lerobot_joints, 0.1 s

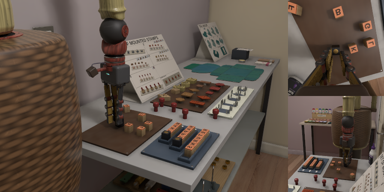R joints -6 34 45 95 1 6 20, 473 48 38, 0 0 -100, -25 -97 0, 19. Torso joints 419. Camera -181 -488 395, 79 52 -32, 55 -84 1
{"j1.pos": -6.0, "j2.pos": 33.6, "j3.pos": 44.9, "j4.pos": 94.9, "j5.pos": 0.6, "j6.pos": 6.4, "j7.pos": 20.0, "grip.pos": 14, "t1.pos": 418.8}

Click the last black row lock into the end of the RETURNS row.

{"j1.pos": -6.0, "j2.pos": 31.0, "j3.pos": 44.4, "j4.pos": 96.7, "j5.pos": 0.5, "j6.pos": 7.6, "j7.pos": 20.1, "grip.pos": 7, "t1.pos": 418.9}
